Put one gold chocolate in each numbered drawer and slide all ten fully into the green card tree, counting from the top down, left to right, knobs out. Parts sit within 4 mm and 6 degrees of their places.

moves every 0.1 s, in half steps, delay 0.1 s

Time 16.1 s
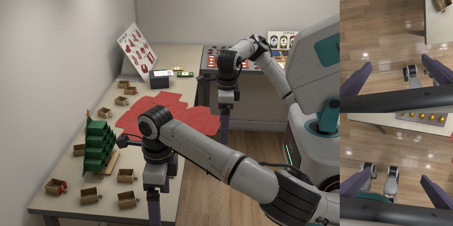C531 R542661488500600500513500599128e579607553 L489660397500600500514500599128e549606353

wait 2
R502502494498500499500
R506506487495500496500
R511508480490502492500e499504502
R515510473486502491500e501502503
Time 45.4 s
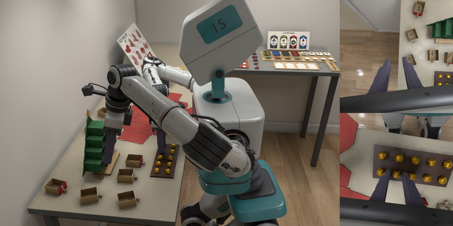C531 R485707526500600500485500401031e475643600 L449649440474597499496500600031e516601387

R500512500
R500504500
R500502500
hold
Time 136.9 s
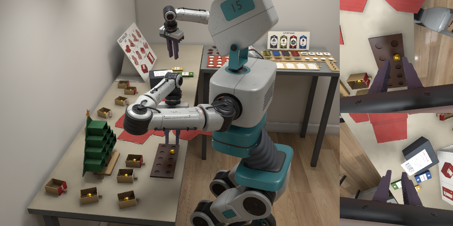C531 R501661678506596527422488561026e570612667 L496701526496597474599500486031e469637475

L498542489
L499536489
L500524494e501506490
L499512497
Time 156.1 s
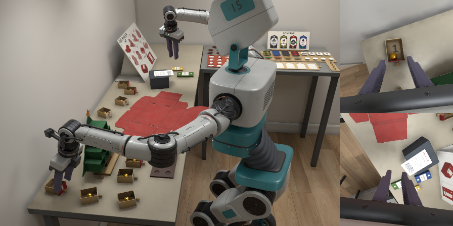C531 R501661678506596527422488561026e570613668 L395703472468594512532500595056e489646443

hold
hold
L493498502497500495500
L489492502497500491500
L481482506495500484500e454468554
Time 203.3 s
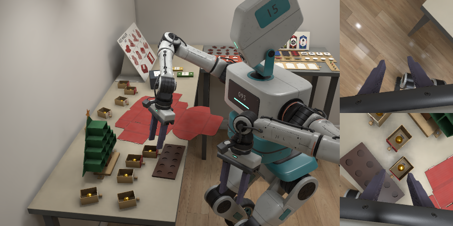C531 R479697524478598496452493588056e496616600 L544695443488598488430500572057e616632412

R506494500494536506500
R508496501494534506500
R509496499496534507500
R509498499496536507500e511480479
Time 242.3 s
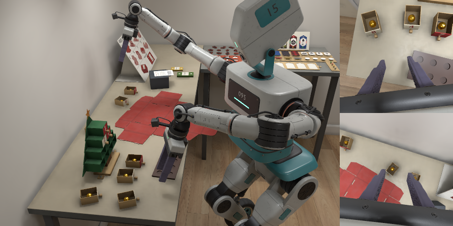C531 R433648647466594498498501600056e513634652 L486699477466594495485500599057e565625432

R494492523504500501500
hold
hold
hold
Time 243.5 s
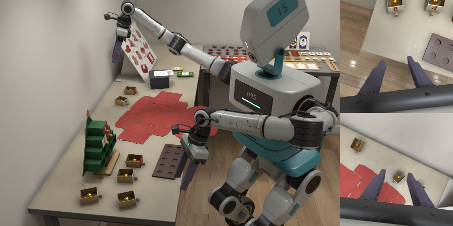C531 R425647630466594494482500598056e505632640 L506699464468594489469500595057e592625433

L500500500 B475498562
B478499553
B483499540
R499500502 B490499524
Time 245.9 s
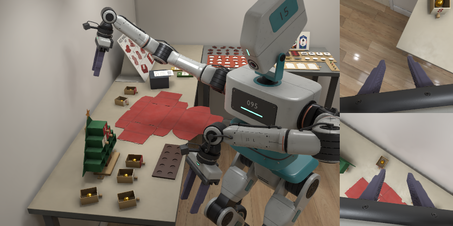C531 R411646600467594491473500596056e490632616 L505699441469594487461500592057e593625417

B516499424
B515499427
B513499432
B512499439
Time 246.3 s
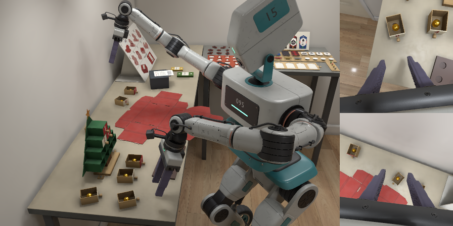C531 R425646639466594499496500600056e505632636 L480699462467594494483500599057e560625419

B511499447
B509499455
R499500497 L501500498 B507500465
B505500476
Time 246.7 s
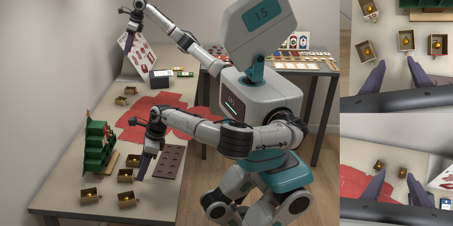C531 R440647664466594504513500599056e519632648 L465699481466594500500500600057e537625425

B503500488
R497500497 L501500498
L501500498
hold
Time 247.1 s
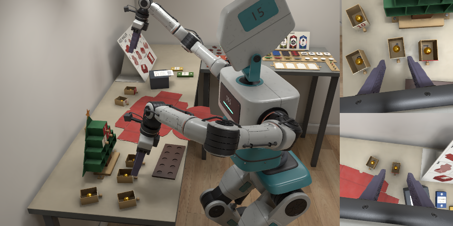C531 R445647670466594506518500598056e523632651 L462699486466594501505500600057e530625426

hold
hold
L494510504500502500500
L488522511
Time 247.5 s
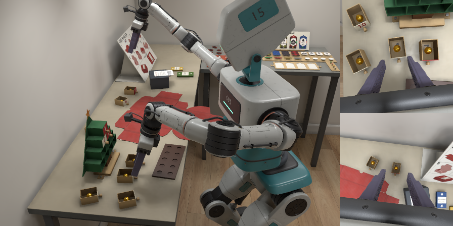C531 R444647670466594506518500598056e523632651 L461699486466594501505500600057e531625426

L484538509500502500500
L483548507500502500497
L485544501
L487530500
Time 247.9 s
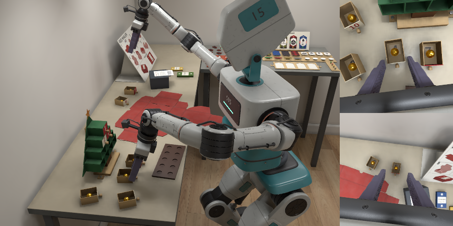C531 R444647670466594506518500598056e523632651 L458708487466594502506500600057e527629428

L493516502
L497506501
L500502500500500500497
hold
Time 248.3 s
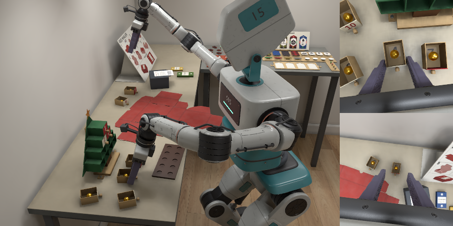C531 R444647670466594506518500598056e523632651 L457711488466594502507500600051e526631429

L500500500500500500497
hold
L500498500500500500497
hold
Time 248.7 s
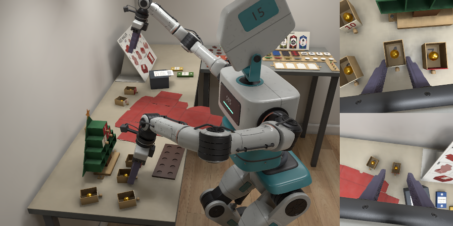C531 R444647670466594506518500598056e523632651 L457711488466594502507500600046e526632429

L500500500
L500498500
L500492500
L499480502
L494468506501504504500e506482502
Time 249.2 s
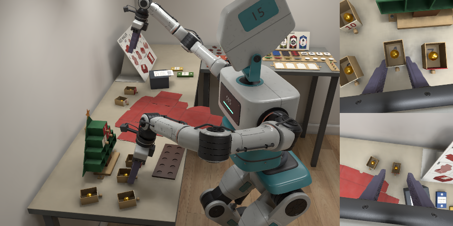C531 R444647670466594506518500598056e523632651 L457710488466594502507500600046e526631429

L488458511502508507500e506480502
L481444519501514509500e506480502
L472434526502518513500e504480506
L470440526502516513500
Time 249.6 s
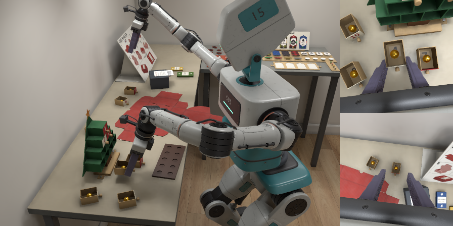C531 R444646670466594506518500598056e523632651 L454701490462592505512500599046e527627429

L470452521501514511500
L472472514
L478490508501502503500
L489500502
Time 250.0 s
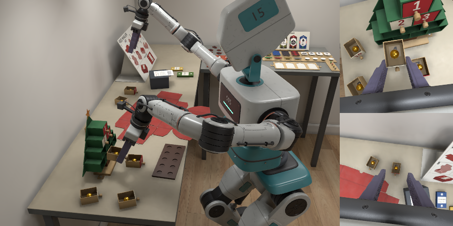C531 R444647670466594506518500598056e522632651 L448690495456589509522501597046e527625432

hold
hold
L495500503500502500500
L490500505
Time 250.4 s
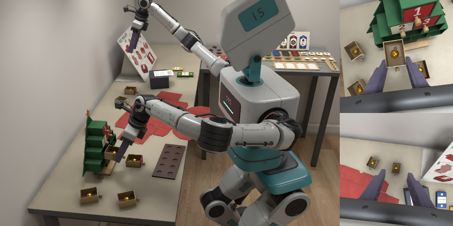C531 R444647670466594506518500598056e522632651 L446690495456589510523500597046e526625432

L489502502
L490504499
L491506497
L490506499
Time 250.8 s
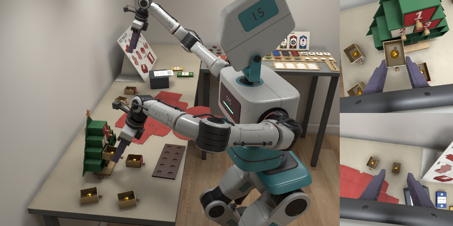C531 R444647670466594506518500598056e522632651 L444691495456589510523500597046e525626434

L487500502499496496500
L485494506497492491500
L480492508496490486500
L478492509498490487500
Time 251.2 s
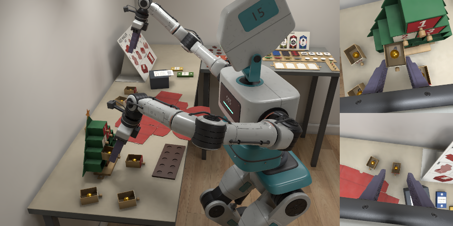C531 R444647670466594506518500598056e523632651 L441691496460591507520501598046e523627438

L478496508499494491500
L482498504498496493500
L486498504
L491498503500500500510
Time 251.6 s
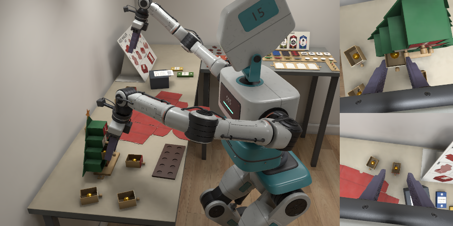C531 R444647670466594506518500598056e522632651 L436690497467594505515500599046e519628447

hold
hold
hold
hold
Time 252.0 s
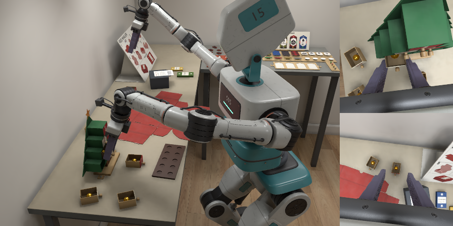C531 R444647670466594506518500598056e522632651 L436690498466594505515500599055e518628449

hold
R500502500 L503500499
R502518501 L521500494
R502540501 L541500491e518482464
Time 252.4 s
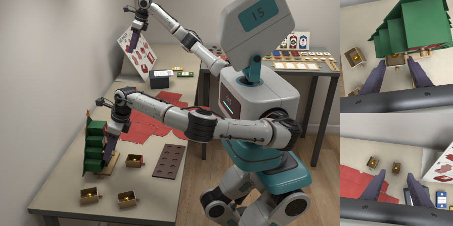C531 R444647670466594506518500598056e523632651 L436690497466594505515500599056e518628448

R506570502 L543500485e522482459
R507596504 L534502475e519490462
R507610504 L517506468
R508612503 L504506463
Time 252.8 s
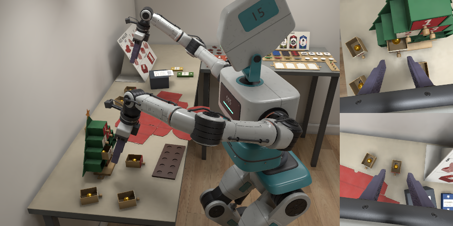C531 R445664671466594507518499598056e529641657 L444690493466594505515501599056e522625440

R508610503 L497504472500498500500
R505606504498500499500 L492502485
R503592503 L487500496
R501574503 L481500500
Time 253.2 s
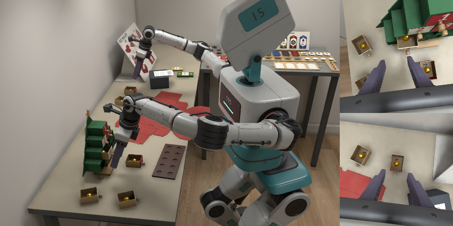C531 R447688671467594506518500598056e539649661 L443691488466594505514500599056e524626436

R497554503 L478500503
R493540502 L473502504
R496522501 L475502504
L480500502
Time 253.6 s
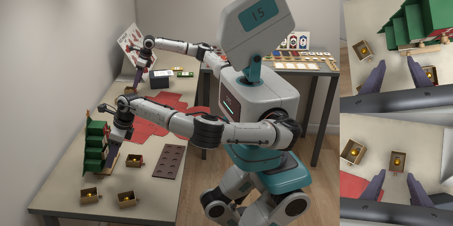C531 R446699672467594506518500598056e542651662 L438691489466594505514500599056e522628440

L489498502
hold
L507496498
L520492490
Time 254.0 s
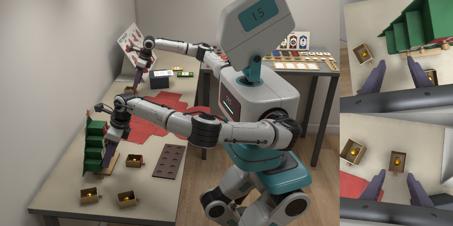C531 R446699672466594506518500598056e542651662 L436691489466594505514500599056e520629442

L535494472e525484458
L544498450e535486440
R500500500 L553500431e546494425
L556502422e554500421
